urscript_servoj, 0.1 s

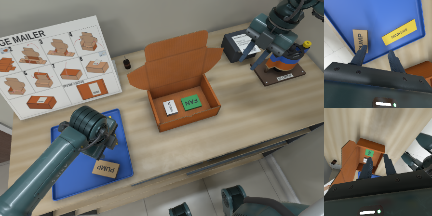R joints 120 39 -103 84 -57 88 -77, 500 -169 227, 0 26 -97, -86 -49 -13, 30. L joints 122 63 -120 114 -85 85 -83, 426 319 95, 9 10 -99, 77 -63 0, 58. Torso joints 301. Base. Camera 196 174 678, 46 -10 -88, -29 -96 -5
servoj([2.0876, 0.6884, -1.8013, 1.4587, -1.0021, 1.5414, -1.3374]) # right
rq_move(185) # right
servoj([2.1331, 1.1059, -2.0990, 1.9845, -1.4880, 1.4755, -1.4429]) # left
rq_move(121) # left
set_torso([0.301])
set_base([0.000, 0.000, 0.0000])

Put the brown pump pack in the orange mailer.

servoj([2.1578, 1.2717, -2.1267, 2.1101, -1.5521, 1.5408, -1.3089]) # left
set_base([0.000, 0.000, -0.0003])
